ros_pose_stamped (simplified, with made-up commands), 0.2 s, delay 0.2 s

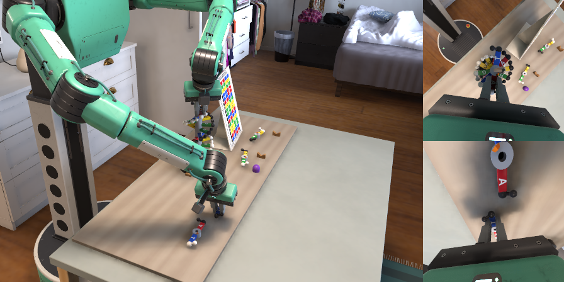R 690 -220 30, -3 37 -93, -100 -9 0, 11. L 531 -26 235, -22 31 -93, 82 58 0, 11. Base. Camera 1040 -1094 770, -35 81 -48, 91 41 3
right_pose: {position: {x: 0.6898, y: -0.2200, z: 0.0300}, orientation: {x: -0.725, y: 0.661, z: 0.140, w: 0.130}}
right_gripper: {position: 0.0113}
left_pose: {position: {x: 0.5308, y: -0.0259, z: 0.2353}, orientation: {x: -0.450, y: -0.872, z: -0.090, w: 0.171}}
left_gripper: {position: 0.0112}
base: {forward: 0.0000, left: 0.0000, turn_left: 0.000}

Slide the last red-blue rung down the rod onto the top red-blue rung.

right_pose: {position: {x: 0.6884, y: -0.2185, z: 0.0616}, orientation: {x: -0.722, y: 0.665, z: 0.140, w: 0.130}}
right_gripper: {position: 0.0002}
left_pose: {position: {x: 0.5305, y: -0.0257, z: 0.2334}, orientation: {x: -0.450, y: -0.872, z: -0.090, w: 0.171}}
left_gripper: {position: 0.0262}
